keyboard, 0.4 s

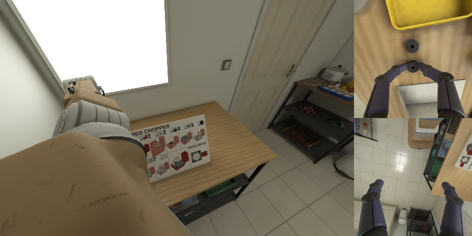R 410 164 10, 0 100 0, -54 0 84, 126, tips 0 -74 146, 0 74 147. L -270 705 319, 0 100 0, -25 0 97, 19, tips 0 18 145, 0 -17 146. Base. Head 57 40. Camera 724, 0 65 76, 100 0 0

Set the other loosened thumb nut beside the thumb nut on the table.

L> f2 w1 x15
